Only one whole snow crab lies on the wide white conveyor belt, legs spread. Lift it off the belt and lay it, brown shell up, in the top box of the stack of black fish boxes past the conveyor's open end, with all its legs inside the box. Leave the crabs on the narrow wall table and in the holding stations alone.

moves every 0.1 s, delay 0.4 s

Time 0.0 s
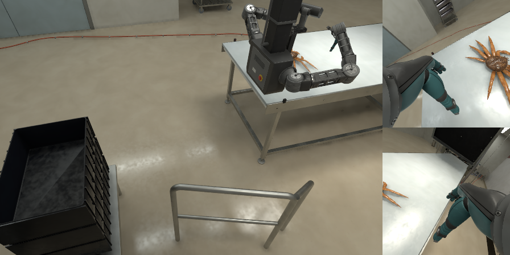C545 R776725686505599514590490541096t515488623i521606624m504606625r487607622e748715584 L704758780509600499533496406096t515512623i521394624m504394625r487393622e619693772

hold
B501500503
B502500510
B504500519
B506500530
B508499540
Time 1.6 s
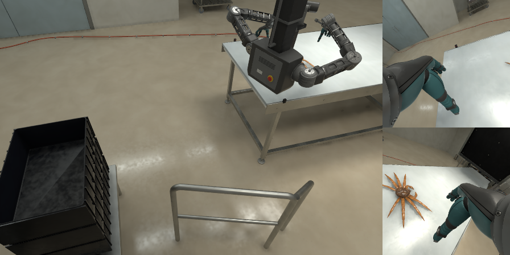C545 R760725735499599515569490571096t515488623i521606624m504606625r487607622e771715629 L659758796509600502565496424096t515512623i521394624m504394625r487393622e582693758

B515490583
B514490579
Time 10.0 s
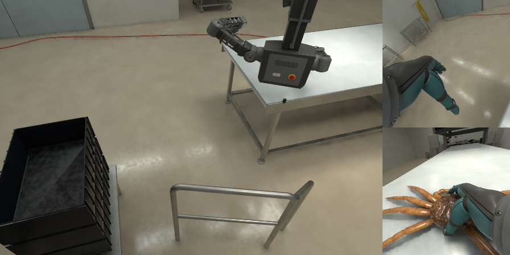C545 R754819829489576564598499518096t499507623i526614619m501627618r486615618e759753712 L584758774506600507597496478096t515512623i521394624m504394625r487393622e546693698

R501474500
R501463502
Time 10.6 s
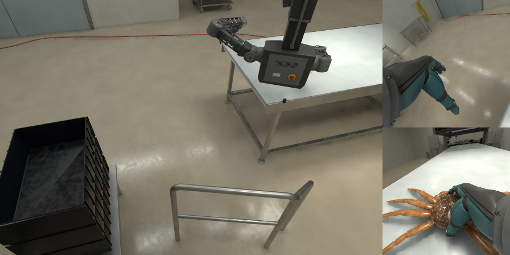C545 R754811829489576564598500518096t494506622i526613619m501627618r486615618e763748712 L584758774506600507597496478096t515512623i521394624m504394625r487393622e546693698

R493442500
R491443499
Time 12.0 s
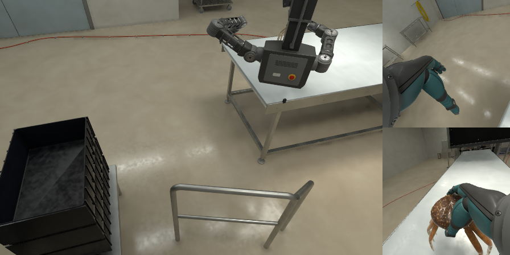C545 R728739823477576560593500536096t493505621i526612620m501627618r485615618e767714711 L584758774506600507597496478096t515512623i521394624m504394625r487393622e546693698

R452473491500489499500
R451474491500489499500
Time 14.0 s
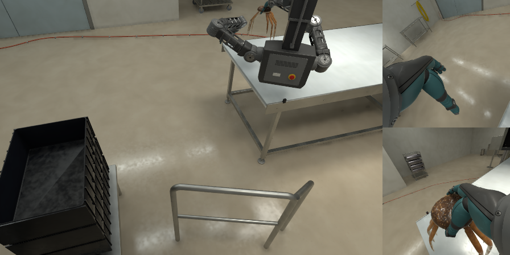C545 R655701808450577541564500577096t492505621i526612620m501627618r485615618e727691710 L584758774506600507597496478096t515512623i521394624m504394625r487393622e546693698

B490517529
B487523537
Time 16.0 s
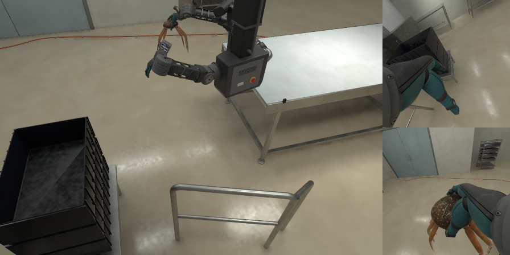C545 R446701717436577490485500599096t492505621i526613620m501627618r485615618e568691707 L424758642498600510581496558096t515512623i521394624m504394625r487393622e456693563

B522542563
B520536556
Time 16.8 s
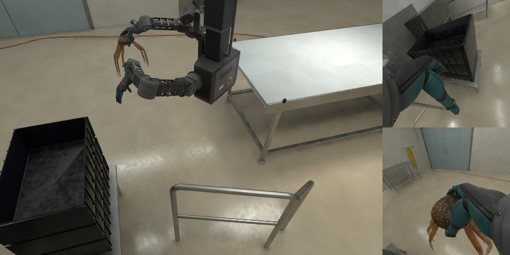C545 R382701655444576468451501587096t492505621i526613620m501627618r485615618e500691688 L389758577495600508556496583096t515512623i521394624m504394625r487393622e446693514

B503502505
B504504509
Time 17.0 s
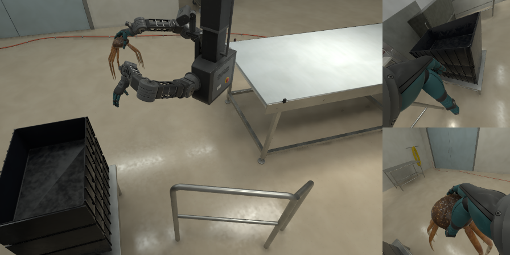C545 R377701648445576466448501586096t492505621i526612620m501627618r485615618e494691685 L386758570495600508552496585096t515512623i521394624m504394625r487393622e446693509

B507509518
B512514527
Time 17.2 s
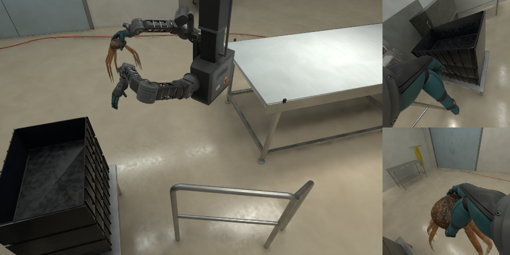C545 R375701645446576465447501585096t492505621i526612620m501627618r485615618e491691684 L386758567495600508551496586096t515512623i521394624m504394625r487393622e446693508

B517518535
B521522542
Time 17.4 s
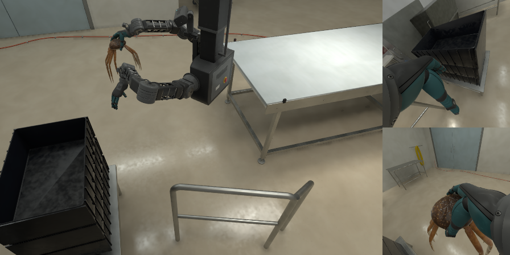C545 R375701644446577465446501584096t492505621i526612620m501627618r485615618e490691684 L386759566495600508550496586096t515512623i521394624m504394625r487393622e446693507

B526525550
B531528557
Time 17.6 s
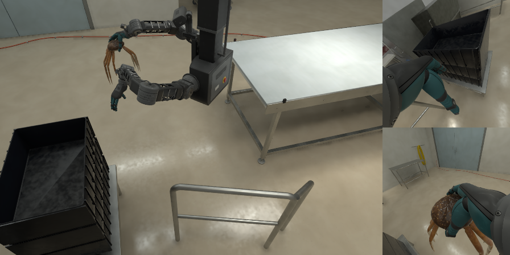C545 R370701637447576463443501582096t492505621i526612620m501627618r485615618e484691681 L384759559494600508547496588096t515512623i521394624m504394625r487393622e447693503

B536531563
B541532569
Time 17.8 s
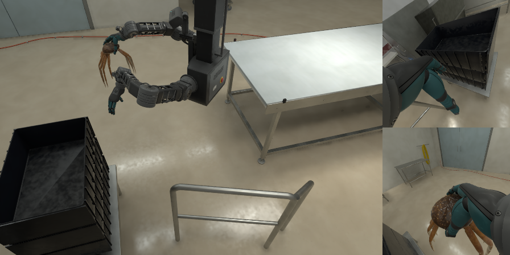C545 R363701626450576460438501579096t492505621i526612620m501627618r485615618e474691677 L381759550494600507542496591096t515512623i521394624m504394625r487393622e448693496

B546533574
B551533578
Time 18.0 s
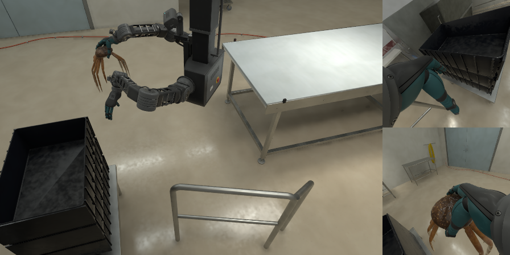C545 R354701611453577456432501574096t492505621i526612620m501627618r485615618e461691671 L379759537493600507535496594096t515512623i521394624m504394625r487393622e449693489

B557532582
B562530585
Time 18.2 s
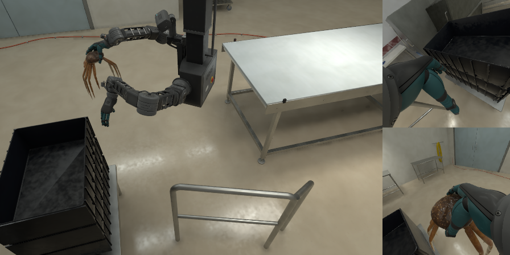C545 R344701593457576452425501567096t492505621i526612620m501627618r485615618e444691662 L376758521493600506525496597096t515512623i521394624m504394625r487393622e450693480

B566527586
B568524587
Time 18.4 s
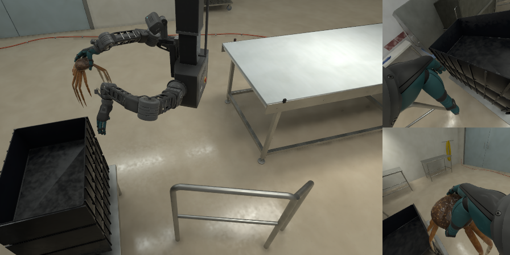C545 R334701571463577447419501558096t492505621i526612620m501627618r485615618e426691652 L374759503492600505514496599096t515512623i521394624m504394625r487393622e452693471

B569520587
B570515587
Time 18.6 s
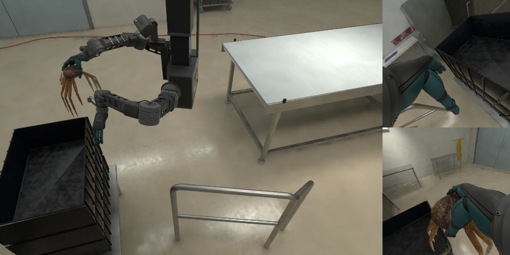C545 R325701549470577443412501548096t492505621i526612620m501627618r485615618e407691639 L373759486491600505502496600096t515512623i521394624m504394625r487393622e455693464

B569510586
B567505583
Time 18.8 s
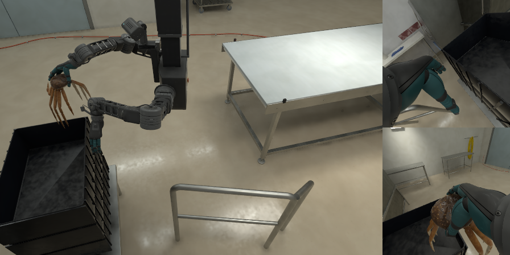C545 R318701526477577440407501536096t492505621i526612620m501627618r485615618e387691626 L373758470491600503490496599096t515512623i521394624m504394625r487393622e457693458

B564501580
B560498576
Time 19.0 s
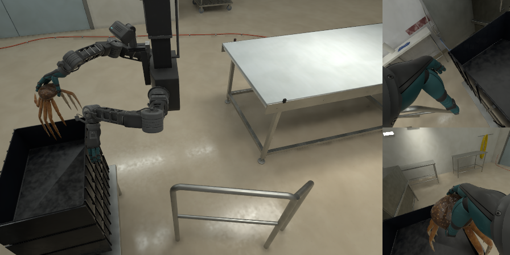C545 R313701504485576437403501524096t492505621i526612620m501627618r485615618e370691612 L375758455491600502477496597096t515512623i521394624m504394625r487393622e460693454

B555495572
B549492566
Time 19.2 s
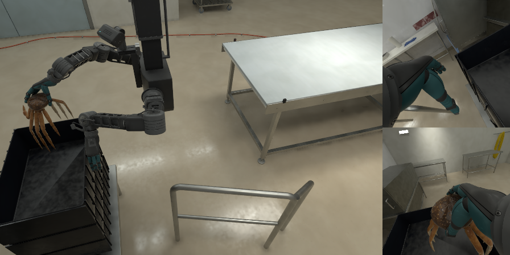C545 R311701484493576436401501512096t492505621i526613620m501627618r485615618e354691599 L377758443490600501466496594096t515512623i521394624m504394625r487393622e462693452

B543491560
B538491554
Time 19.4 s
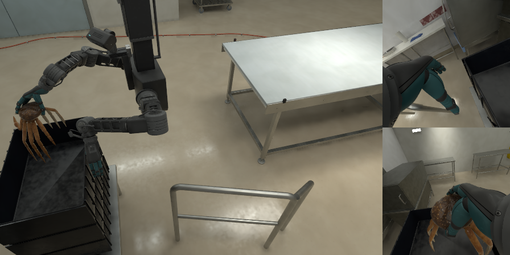C545 R310701467500577436400501501096t492505621i526612620m501627618r485615618e340691586 L381758434490600500456496589096t515512623i521394624m504394625r487393622e465693452

B532491547
B526491539
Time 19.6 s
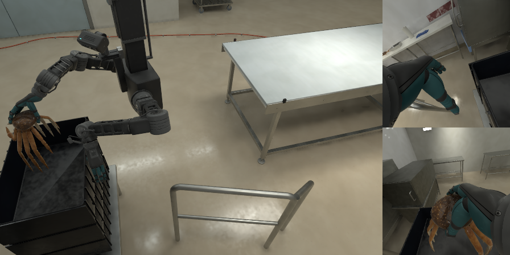C545 R312701454506576436400501491096t492505621i526612620m501627618r485615618e330691575 L386758428490600499447496585096t515512623i521394624m504394625r487393622e467693454

B520492531
B514494523
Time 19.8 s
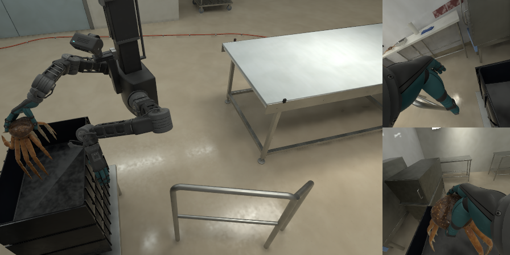C545 R314701444511577437401501484096t492505621i526612620m501627618r485615618e323691566 L390758424490600498440496580096t515512623i521394624m504394625r487393622e469693457

B509496514
hold
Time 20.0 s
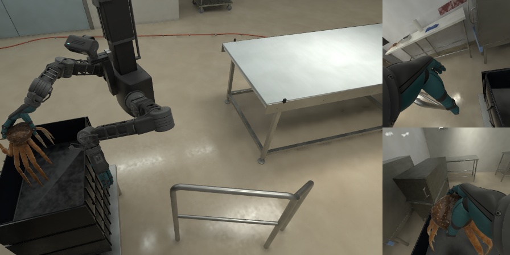C545 R316701437515576437403501478096t492505621i526612620m501627618r485615618e318691559 L393758421491600498436496576096t515512623i521394624m504394625r487393622e470693459

hold
hold
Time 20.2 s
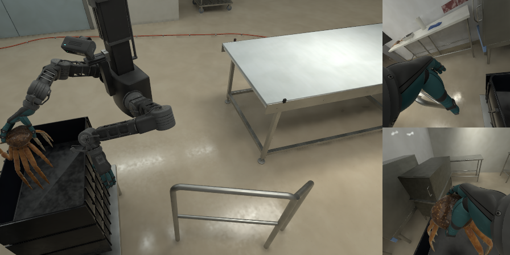C545 R318701433517576438403501474096t492505621i526612620m501627618r485615618e315691556 L396758420491600497433496574096t515512623i521394624m504394625r487393622e471693461

hold
hold
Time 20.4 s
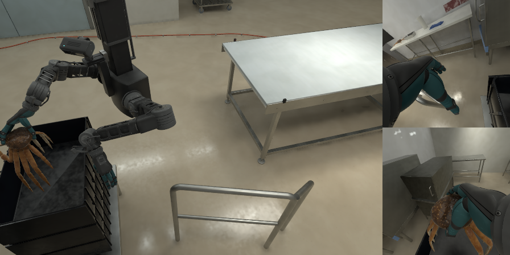C545 R319701432518576438404501473096t492505621i526612620m501627618r485615618e314691554 L396758420491600497432496573096t515512623i521394624m504394625r487393622e471693461

R500511498500500501500
R501525496500500502500
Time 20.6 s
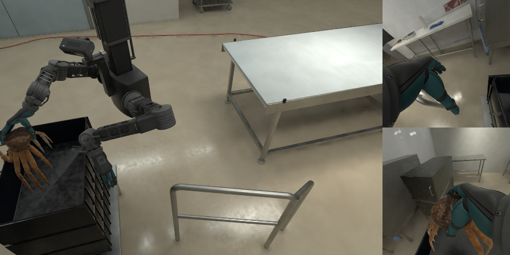C545 R319701433518576438404501473096t492505621i526612620m501627618r485615618e314691555 L396758420491600497432496573096t515512623i521394624m504394625r487393622e471693461

R503540493500500502500
R503546492499500502500
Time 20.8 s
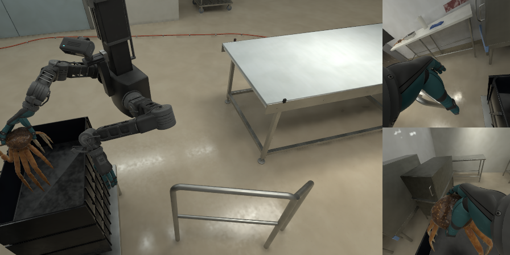C545 R319701432518576438404501473096t492505621i526612620m501627618r485615618e314691555 L396758420491600497432496573096t515512623i521394624m504394625r487393622e471693461

R503550491499500502500
R502551491499500503500e492525493
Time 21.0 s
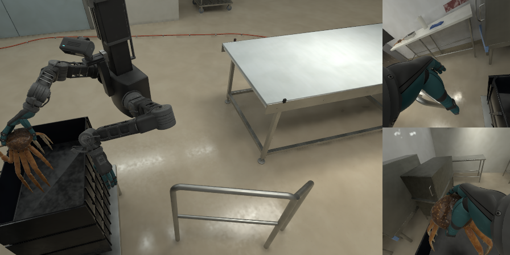C545 R319706432517577438404500473096t492506621i526612620m501627618r485615618e313693554 L396758420491600497432496573096t515512623i521394624m504394625r487393622e471693461

R503551492e492533491
R503552493499500502500e493537489
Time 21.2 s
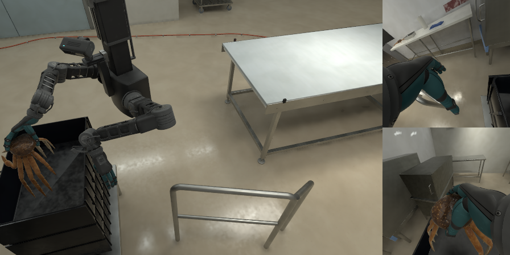C545 R320716430516576437404499473096t492505621i526612620m501627618r485615618e311696554 L396758420491600497432496573096t515512623i521394624m504394625r487393622e471693461

R502551495e494535492
R501551497500500502500e494536495
